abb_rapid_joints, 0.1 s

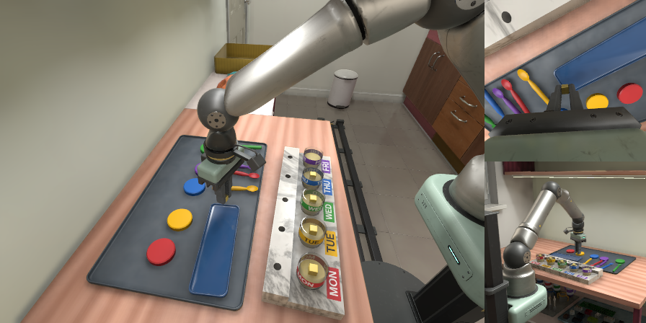R joints -5 44 0 82 0 53 29, 642 53 62, 0 0 -100, 40 92 0, 15. Torso joints 475. Base. Camera 549 442 491, 10 -77 -63, -99 -13 1
MoveAbsJ [-4.7,44.4,0.5,82.4,-0.4,53.2,28.9], vmax, fine, tool0;
g_MoveTo 14.6;
Set_torso [475.1];
Set_base [0.0,0.0,0.0];

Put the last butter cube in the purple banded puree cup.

MoveAbsJ [-1.6,37.6,1.2,91.1,-0.9,51.4,23.6], vmax, fine, tool0;
g_MoveTo 14.3;
